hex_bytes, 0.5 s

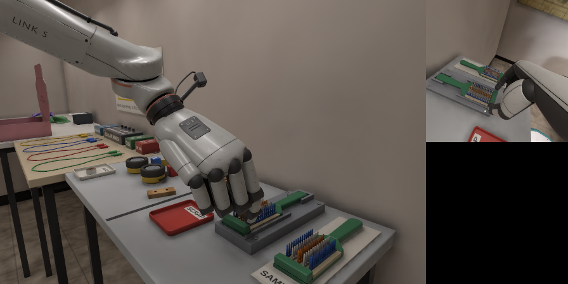R 34 218 437, 25 95 21, 64 1 -77, 28, tips 21 32 177, 21 101 178, 9 62 105, -14 57 93, -30 56 84. Camera 285, 0 22 98, 100 2 0

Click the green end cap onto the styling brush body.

7FF80E8167F8496807E8F7FE8377FF8017C18027F57FE7FC7F98018028037FD7FF
